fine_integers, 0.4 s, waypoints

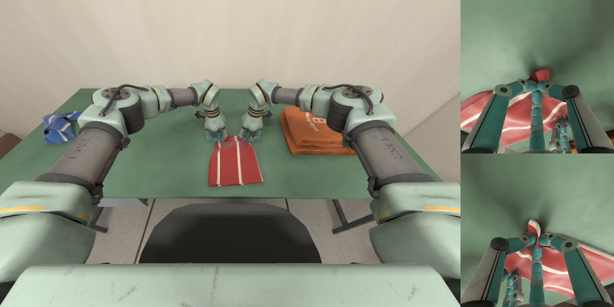R 606 -83 825, 0 11 -99, -100 -1 0, 5, tips 0 -12 144, 7 5 145, -10 5 144. L 606 53 823, 0 -11 -99, 100 0 0, 2, tips 0 9 146, 9 -4 143, -7 -5 146. Base. Head 0 52. Camera 102 0 1362, 61 0 -79, 0 -100 0
60613,-8294,82477,-21742,21562,1114,536,0,-1185,14439,722,539,14497,-1012,476,14390,60633,5347,82347,21672,21625,-1091,237,0,910,14576,856,-419,14308,-737,-505,14621,0,0,0,-4,9085

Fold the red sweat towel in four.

60671,-8390,82311,-21744,21610,1092,1325,0,-2391,14541,1827,1043,14501,-1919,1078,14491,60681,5436,82265,21681,21647,-1086,1160,0,2318,14572,1960,-1119,14510,-1743,-1005,14523,0,-16,-1,-31,9080
